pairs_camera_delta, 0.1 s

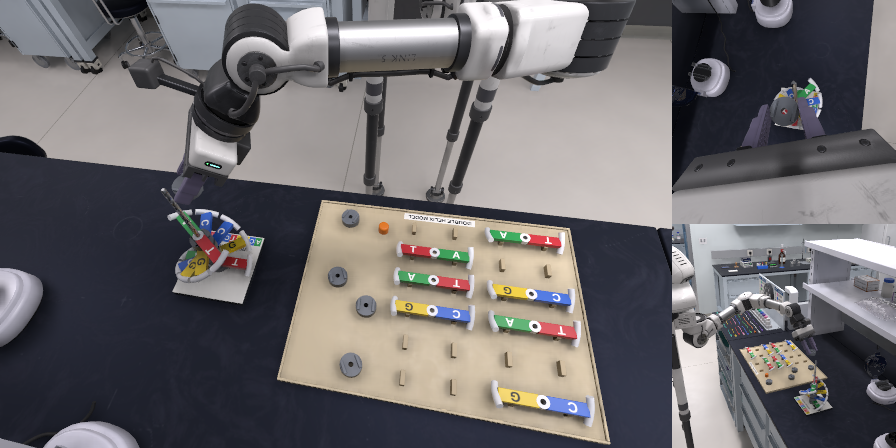R -209 -58 492, -59 51 63, -16 -83 53, 38. Base. Camera 668, -6 -53 -84

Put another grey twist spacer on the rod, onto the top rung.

position x=-11 y=-9 z=+4 rotation rx=-0.4 ry=-2.0 rz=-2.3 grip=-8 | base forward=+0 left=+0 turn_left=+0.0
